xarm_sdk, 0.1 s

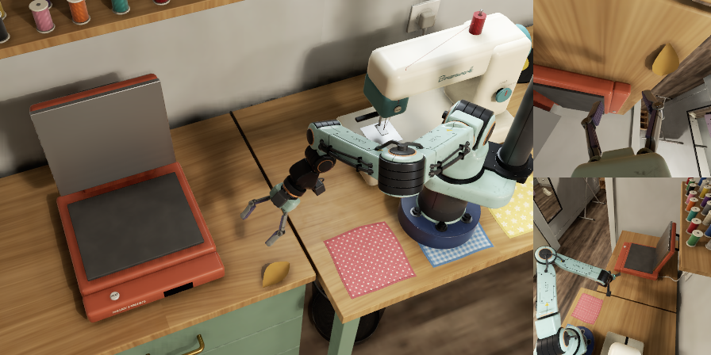R 234 -325 92, 44 -44 -79, 36 89 -29, 62. Camera 913 -33 1143, -59 -24 -77, -38 92 0
arm.set_servo_cartesian([234.2, -324.7, 92.0, -159.8, 33.2, 169.1])
arm.set_gripper_position(576)

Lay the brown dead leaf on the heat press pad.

arm.set_servo_cartesian([261.8, -278.7, 74.0, -173.9, 33.2, 162.9])
